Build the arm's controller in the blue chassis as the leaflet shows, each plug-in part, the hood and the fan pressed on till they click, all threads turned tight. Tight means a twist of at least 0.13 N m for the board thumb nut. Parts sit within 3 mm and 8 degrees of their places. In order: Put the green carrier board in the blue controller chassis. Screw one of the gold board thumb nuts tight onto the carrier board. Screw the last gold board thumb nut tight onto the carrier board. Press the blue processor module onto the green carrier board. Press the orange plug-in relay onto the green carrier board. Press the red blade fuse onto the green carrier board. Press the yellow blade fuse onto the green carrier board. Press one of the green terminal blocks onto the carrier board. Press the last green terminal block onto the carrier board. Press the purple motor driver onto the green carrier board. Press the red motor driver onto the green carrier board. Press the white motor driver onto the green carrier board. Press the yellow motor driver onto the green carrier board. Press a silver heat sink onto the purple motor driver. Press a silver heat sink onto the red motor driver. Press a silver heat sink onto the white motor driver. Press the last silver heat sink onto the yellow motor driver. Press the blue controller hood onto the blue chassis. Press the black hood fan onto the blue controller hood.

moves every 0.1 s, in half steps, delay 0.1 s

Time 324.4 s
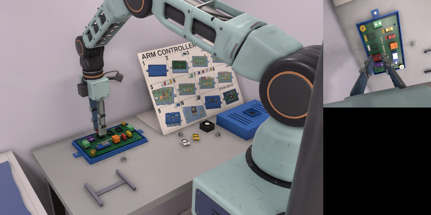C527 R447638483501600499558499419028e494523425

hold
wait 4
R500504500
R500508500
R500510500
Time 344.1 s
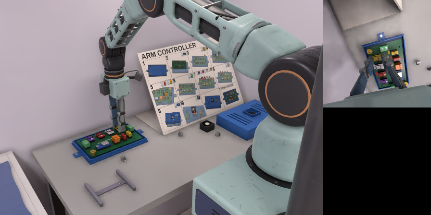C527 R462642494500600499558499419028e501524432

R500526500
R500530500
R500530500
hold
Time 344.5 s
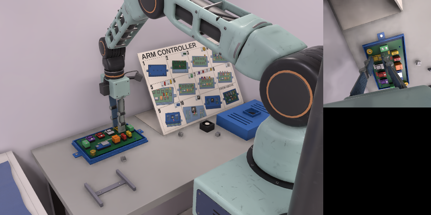C527 R462642494500600500558500419028e501525432

hold
R500518500
R500506500
R500500500500500500500
R500496500
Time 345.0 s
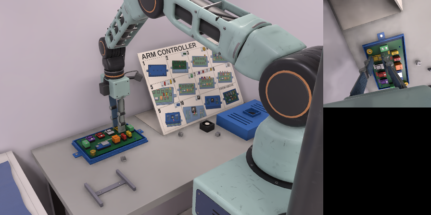C527 R462642494500600499558499419028e501524432

hold
hold
R500496500500500500510
hold
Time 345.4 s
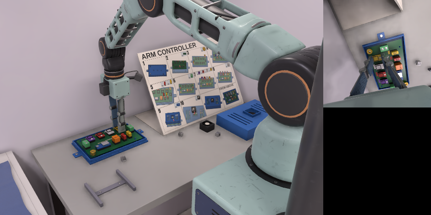C527 R462642494500600500558500419031e501524431

hold
hold
hold
hold
R501482498
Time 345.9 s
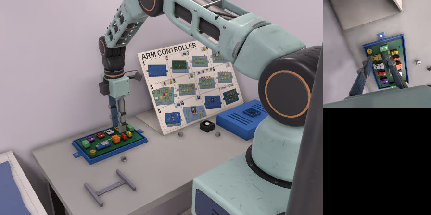C527 R462641494500600500558500419039e501523431

R501462494500502500488
R506456468500506500500e509444480
R511466437500508500500
R516480413500512500500
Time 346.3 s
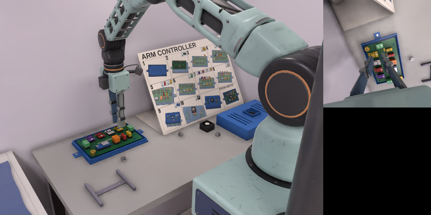C527 R463634487500600500555500417027e502512427

R515492399498516499500
R517500396498516499500
R518502398500514500500
R516506408500514500500
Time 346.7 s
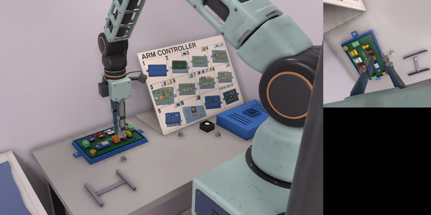C527 R467633468500600500546501411027e502501418

R513514424498512499500
R507526457
R503534484
R500528496498500499500
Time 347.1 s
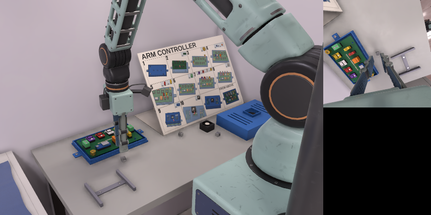C527 R469638454500600501540501409027e500496411

R500516500
hold
R500502500
hold
hold
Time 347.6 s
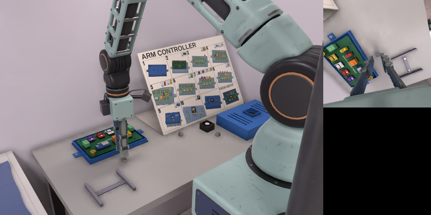C527 R469640454500600500540500408027e499498412

R502514501
R504526502
R504528502
R501520503
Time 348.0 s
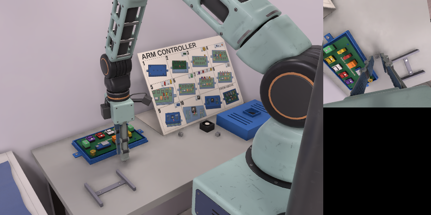C527 R470644454500600500540500408027e498501414

R500512500
hold
hold
R500498500500502500473
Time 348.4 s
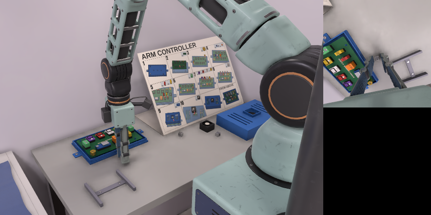C527 R470645454500600500540500408027e498502415

hold
R500500500500500500500
hold
hold
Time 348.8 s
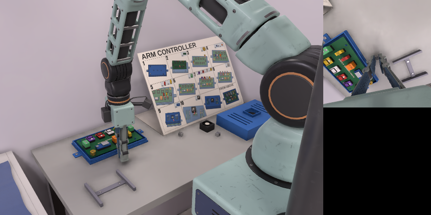C527 R470645454500600500540500408013e498502414

hold
hold
hold
R500480500
R499458502
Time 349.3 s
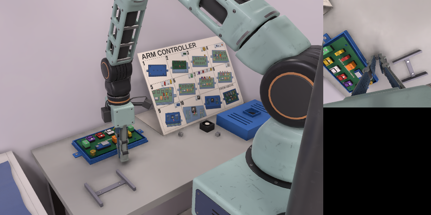C527 R470645454500600500540500408013e498502414

R489436510500498500500
R473434521500494500500
R448456542498490499500
R425486562499486497500
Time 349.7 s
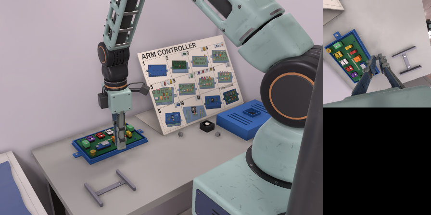C527 R465632458499600500543500409013e500497411

R416502572498482499500
R415502571500482500500
R423500566501486503500
R434506553503488503500
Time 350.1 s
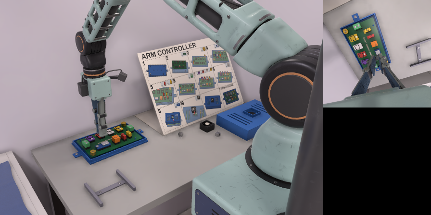C527 R447631472502600498553498415013e493514419

R455518536503492503500
R476528520502494501500
R490522508
R497512501
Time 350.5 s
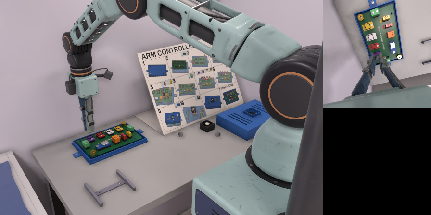C527 R439636479501600499558498419013e490525422

R500504500
R500502500
hold
hold
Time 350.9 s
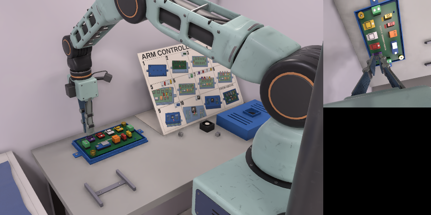C527 R439637479501600499558499419013e490525422

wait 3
R500504500499502502500
R501508498
R503510499
R500510500
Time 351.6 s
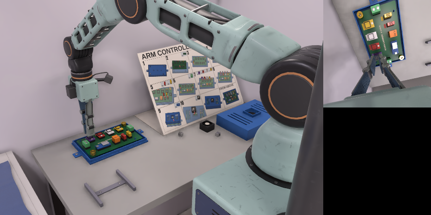C527 R439638479500600499557499418013e490525422

R500510500
R500512500
hold
hold
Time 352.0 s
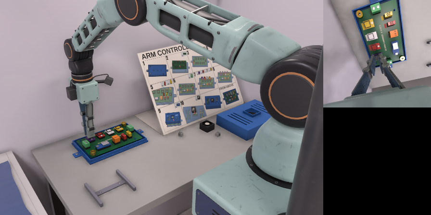C527 R439639479500600499557500418013e490526422

R500516500
R500522500
R500526500
R500528500
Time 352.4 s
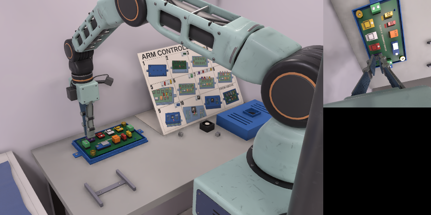C527 R439639479500600499557500418013e490527423

hold
hold
R500516500
R500506500
R500500500
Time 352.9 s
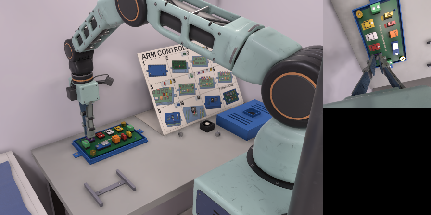C527 R439639479500600499557499418013e490526422

R500496500
hold
hold
R500496500500500500510
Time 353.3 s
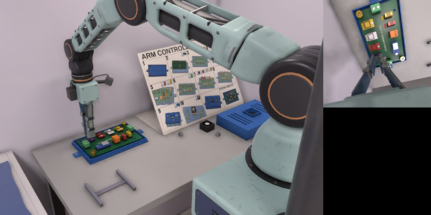C527 R439639479500600499557499418013e490526422

hold
hold
hold
hold
hold
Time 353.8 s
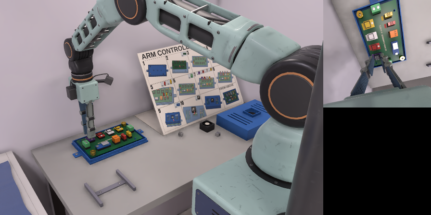C527 R439639479500600499557499418023e490526422

R507480499500504500500
R521460498500508500504
R556462497500522500500e530434496
R595478495498536499500
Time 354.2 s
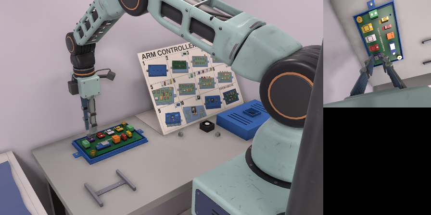C527 R445633479500600500551500414027e493517421

R615488493498546499500
R621490496500550500500
R617494499500548500500
R622496503500548500500
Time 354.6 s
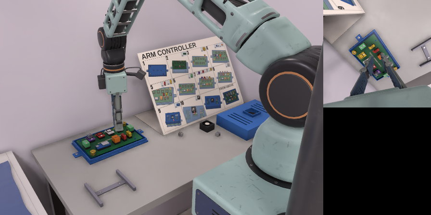C527 R470631478499600500517500401027e503502420

R622498508499548497500
R617502514499548497500
R614510524499550497500
R615514533498550499500
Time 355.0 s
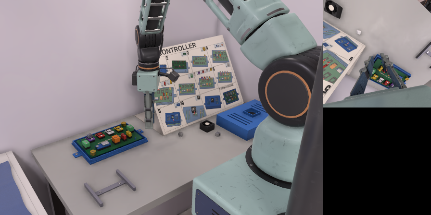C527 R497631481500600500479500402027e512497423

R600518537500542500500
R586522537501536498500
R558528527501524498500
R531532514500514500500
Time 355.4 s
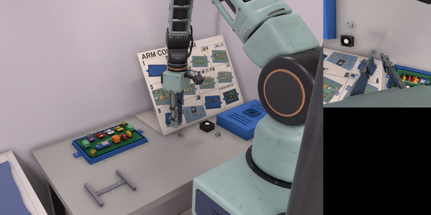C527 R515636489500600500454500411027e518500430

R511526505
R503514503
hold
R500502500
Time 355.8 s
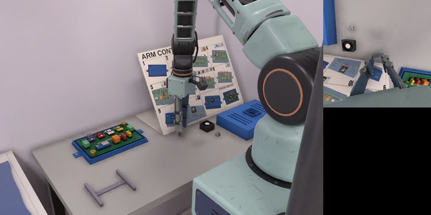C527 R516640490500600500452500412027e518503432

hold
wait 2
R499514497
R497526497500502500500
R497528497
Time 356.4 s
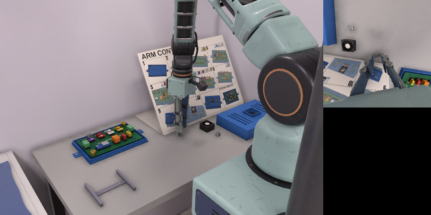C527 R516642489500600500452500412027e518505433

R498520499
R500512500
hold
hold
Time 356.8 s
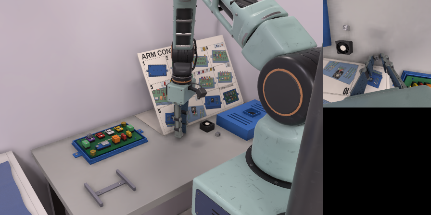C527 R516646489500600500451500413027e517507434

R500500500500500500473
R500500500
hold
hold
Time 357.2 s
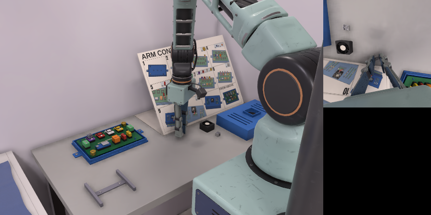C527 R516645489500600500451500413013e517507434

hold
hold
hold
hold
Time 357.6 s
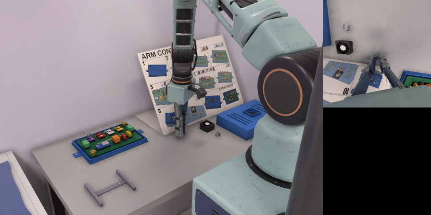C527 R516645489500600500451500413013e517507434

R500478500
R496454498500498500500
R472440489500486500500
R445444481501472498500
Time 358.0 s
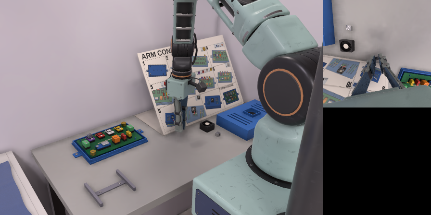C527 R515639489499600500453500412013e518503432

R416462477499458497500
R396482477498450499500e471496478
R386494481498446499500e469508486
R383496486500446500500
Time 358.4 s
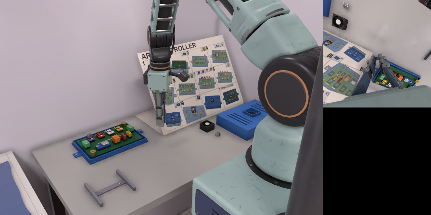C527 R492632483501600500489500401013e510499424

R384498493499446502500
R384500499499446502500
R383502506500448500500
R385502507500450500500
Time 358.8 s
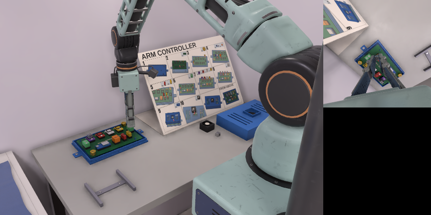C527 R467632483501600499530499405013e502508423

R397502508499454502500
R413504508501460503500
R440516506501474503500
R465528504502486501500
